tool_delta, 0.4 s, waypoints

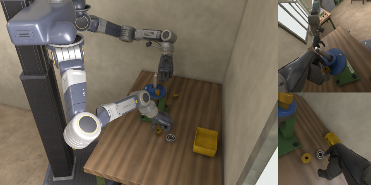R 125 749 743, 0 100 -1, 99 0 12, 32, tips 15 14 124, 15 79 125, 6 43 74, -10 40 66, -21 39 59. L 132 629 986, 0 100 0, 15 0 99, 17, tips 15 -25 124, 15 -69 126, 6 -43 73, -10 -40 66, -22 -40 58. Base. Camera 821, 1 58 81, 100 -2 0

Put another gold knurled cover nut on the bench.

R500500500t500500500m500500500r500500500l500500499 L500500501500500499491t500495500i500508500m500500501r500500500l501501501 B500500500
